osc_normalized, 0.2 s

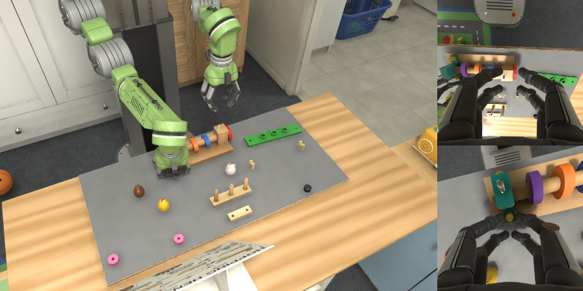R 505 -87 43, -31 7 -95, 20 98 1, 17, tips 18 -17 146, 18 16 147, -18 9 146, -18 -9 146. L 420 108 169, 0 0 -100, -2 100 0, 25, tips 18 21 147, 18 -20 147, -18 -21 146, -18 21 147. Base. Camera 1131 -249 869, -59 30 -75, 43 90 2

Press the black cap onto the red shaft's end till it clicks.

[0.000, 0.000, 0.000, 0.000, 0.000, 0.000, 0.60, 0.000, -0.008, 0.000, 0.000, 0.010, 0.000, 0.000, 0.027, 0.000, 0.000, -0.027, 0.000, 0.000, 0.000, 0.000, 0.000, 0.000, 0.000, 0.61, 0.000, 0.000, 0.000, 0.000, 0.000, 0.000, 0.000, 0.000, 0.000, 0.000, 0.000, 0.000, 0.000, 0.000, 0.000]
